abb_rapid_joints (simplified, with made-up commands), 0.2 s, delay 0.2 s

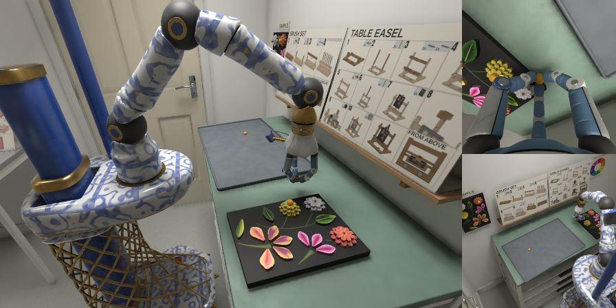R joints 27 37 11 90 -8 55 -34, 540 -174 76, -1 1 -100, 94 33 0, 13, tips 0 -14 146, 14 8 146, -12 7 147. Torso joints 529. Base. Camera 260 -673 470, 14 86 -49, 98 -20 -6
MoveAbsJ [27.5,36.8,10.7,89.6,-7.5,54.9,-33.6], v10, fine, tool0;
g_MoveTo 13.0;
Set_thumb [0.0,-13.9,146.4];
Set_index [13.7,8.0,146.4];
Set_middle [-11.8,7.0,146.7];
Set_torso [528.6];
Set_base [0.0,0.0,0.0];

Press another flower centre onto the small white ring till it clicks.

MoveAbsJ [31.0,43.2,9.2,78.3,-7.4,59.1,-37.2], v300, fine, tool0;
g_MoveTo 0.0;
Set_thumb [0.0,-10.9,145.1];
Set_index [9.7,6.0,144.4];
Set_middle [-7.3,5.0,144.4];
Set_base [0.0,-0.2,0.0];
